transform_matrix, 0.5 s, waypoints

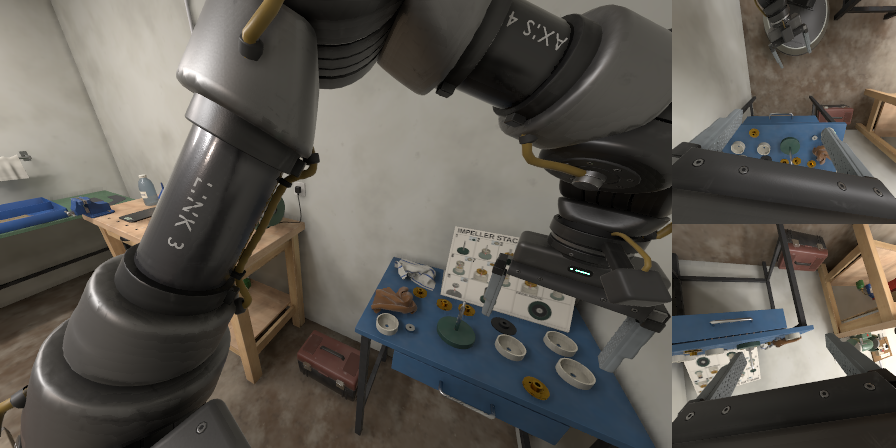R 346 18 870, 67 57 -47, -65 76 0, 110. L 458 1 1240, 0 0 -100, 0 100 0, 110. Base. Head 42 25. Camera 119 61 1492, 67 60 -42, 67 -74 0
right matrix: -0.360 -0.648 0.672 0.346 -0.301 0.762 0.573 0.018 -0.883 0.004 -0.469 0.870; gripper: 0.110
left matrix: -1.000 -0.001 -0.001 0.458 -0.001 1.000 0.001 0.001 0.001 0.001 -1.000 1.240; gripper: 0.110
base: 0.000 0.000 0.000
head: 0.731 0.438

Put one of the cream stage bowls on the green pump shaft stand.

right matrix: -0.360 -0.647 0.672 0.346 -0.301 0.762 0.573 0.018 -0.883 0.004 -0.469 0.870
left matrix: -1.000 -0.001 0.000 0.458 -0.001 1.000 0.001 0.002 0.000 0.001 -1.000 1.240
base: 0.000 0.000 -0.140
